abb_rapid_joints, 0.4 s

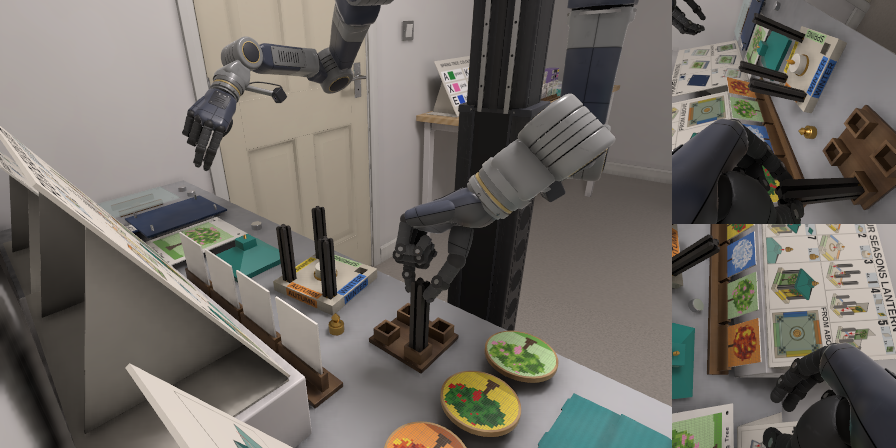R joints -72 -50 84 111 65 -52 -58, 431 -363 989, 38 -27 -88, 67 74 6, 22, tips 15 28 124, 24 65 125, 6 65 125, -10 40 66, -21 39 59. L joints 7 2 5 102 42 -87 -110, 432 148 902, 47 -2 -88, 4 100 0, 5, tips 15 -31 124, 16 -60 125, 7 -43 72, -10 -41 64, -21 -39 58. Torso joints 684. Base. Camera 814 391 1204, -63 -65 -42, -69 72 -6
T_ROB_R: MoveAbsJ [-72.0,-50.5,83.7,111.0,65.3,-52.3,-58.2], vmax, fine, tool0;
T_ROB_R: g_MoveTo 22.2;
T_ROB_R: Set_thumb [15.1,28.1,123.9];
T_ROB_R: Set_index [23.7,65.3,125.0];
T_ROB_R: Set_middle [6.5,65.2,125.3];
T_ROB_R: Set_ring [-9.6,40.0,66.1];
T_ROB_R: Set_little [-21.4,39.3,59.4];
T_ROB_L: MoveAbsJ [6.6,1.7,5.0,101.6,42.4,-86.8,-109.7], vmax, fine, tool0;
T_ROB_L: g_MoveTo 5.1;
T_ROB_L: Set_thumb [15.3,-31.4,123.9];
T_ROB_L: Set_index [15.9,-59.7,124.7];
T_ROB_L: Set_middle [6.6,-43.4,72.1];
T_ROB_L: Set_ring [-9.8,-40.6,64.0];
T_ROB_L: Set_little [-21.1,-39.3,57.5];
Set_torso [683.9];
Set_base [0.0,0.0,0.0];

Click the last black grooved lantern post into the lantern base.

T_ROB_R: MoveAbsJ [-71.9,-50.4,83.7,111.0,65.3,-52.2,-58.3], vmax, fine, tool0;
T_ROB_R: g_MoveTo 22.4;
T_ROB_R: Set_thumb [15.2,27.9,123.9];
T_ROB_R: Set_index [23.7,65.5,125.1];
T_ROB_R: Set_middle [6.5,65.3,125.1];
T_ROB_R: Set_ring [-9.7,40.1,66.1];
T_ROB_R: Set_little [-21.2,39.3,59.8];
T_ROB_L: MoveAbsJ [2.2,-2.0,0.9,110.9,38.7,-84.4,-98.5], vmax, fine, tool0;
T_ROB_L: g_MoveTo 0.0;
T_ROB_L: Set_thumb [16.9,-42.8,120.7];
T_ROB_L: Set_index [17.5,-49.9,121.5];
T_ROB_L: Set_middle [6.6,-43.4,67.6];
T_ROB_L: Set_ring [-9.7,-40.6,59.9];
T_ROB_L: Set_little [-20.9,-39.3,54.8];
